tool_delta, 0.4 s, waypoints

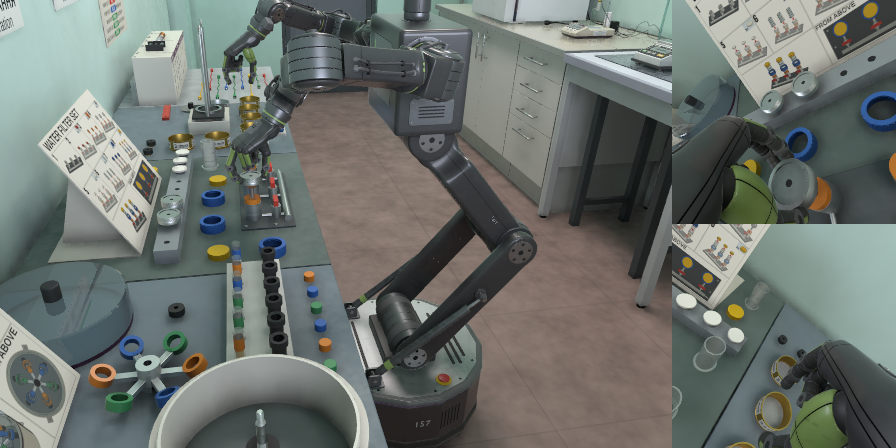R -284 394 1650, 0 100 0, -99 0 -17, 31, tips 15 15 124, 15 79 126, 6 44 74, -10 40 66, -21 39 59. L -198 511 1199, 0 100 0, 91 0 42, 44, tips 15 -16 124, 24 -75 126, 7 -75 125, -10 -43 56, -22 -42 51. Base. Camera 1409, 0 47 88, 100 -1 0

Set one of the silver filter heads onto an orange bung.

R500500500500500500499t500500500m500500500r500500500l500500499 L501500504500500500485t502477495i498513498m500511497r500501500l501501501 B500500500
